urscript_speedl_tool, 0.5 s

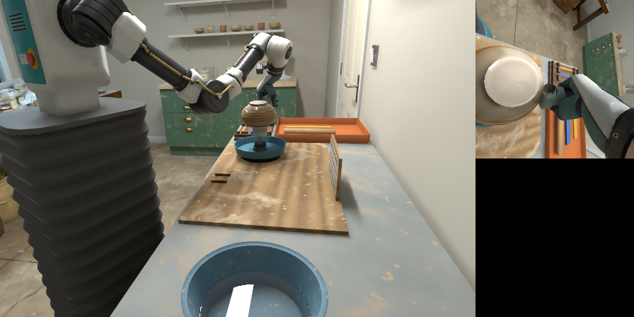R 122 237 1137, 33 94 4, -67 20 72, 0, tips 16 46 121, 22 59 125, 4 56 125, -13 51 122, -28 54 109. Base. Camera 412, -2 36 93, 100 5 0

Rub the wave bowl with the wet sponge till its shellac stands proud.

speedl(in_tool([0.013, -0.103, -0.011, 0.12, -0.08, 0.39]), a=5)
rq_move(255)
set_thumb([0.000, 0.000, 0.000])
set_index([0.000, 0.000, 0.000])
set_middle([0.000, 0.000, 0.000])
set_ring([0.000, 0.000, 0.000])
set_little([0.000, 0.000, 0.000])
set_base([0.000, 0.000, 0.000])
